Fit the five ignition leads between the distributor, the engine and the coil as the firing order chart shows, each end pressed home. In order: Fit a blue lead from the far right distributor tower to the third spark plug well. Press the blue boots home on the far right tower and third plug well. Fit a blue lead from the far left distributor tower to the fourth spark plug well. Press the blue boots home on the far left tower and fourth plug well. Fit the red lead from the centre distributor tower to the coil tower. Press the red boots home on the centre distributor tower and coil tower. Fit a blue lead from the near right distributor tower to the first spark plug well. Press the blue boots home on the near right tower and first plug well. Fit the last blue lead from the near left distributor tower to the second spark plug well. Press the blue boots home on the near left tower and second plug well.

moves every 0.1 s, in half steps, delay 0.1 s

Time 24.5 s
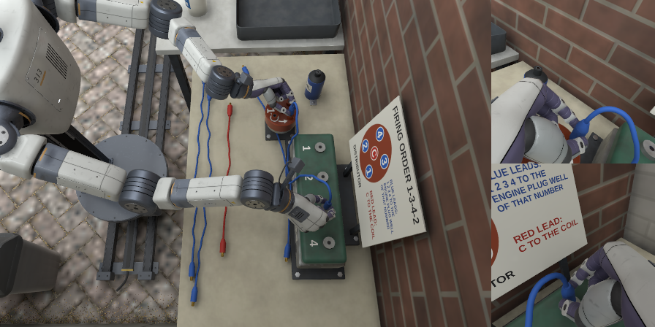C569 R543719306555574538559497419004t516534624i516560625m507545563r490543556l478541551e423713315 L523722381564557449437502423004t515468624i516442626m506455563r490457556l478458551e428706452

R500512500 L500512500
R500512500 L499512498
R500512500 L499514498
R503512501 L501514497501500502500
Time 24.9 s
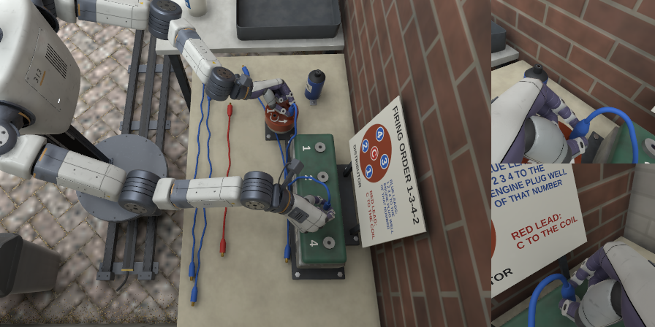C569 R543721306555574538559497419004t516534624i516560625m507545563r490543556l478541551e423714315 L523723381564557449437502423004t515468624i516442626m506455563r490457556l478458551e428706452

R503512501 L501514497
hold
hold
R504516500500500504500 L502518499499500503500
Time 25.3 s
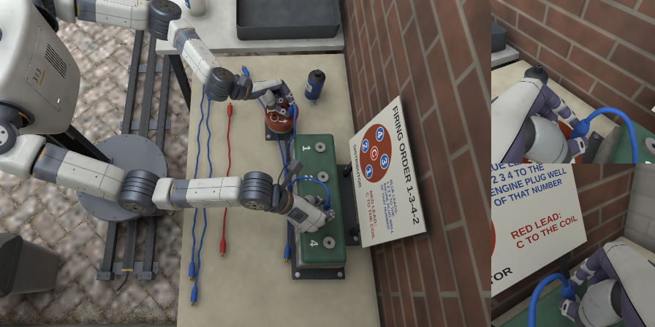C569 R543721306556574538559497419004t516534624i516560625m507545563r490543556l478541551e423714315 L523723381564557449437502423004t516468624i516442626m506455563r490457556l478458551e428707452

R505522502500500506500 L502524499497500503500
R505530502500500506500 L504530498e496506502
R505538502t503526490 L505534496499500503500e499504498
Le498504496
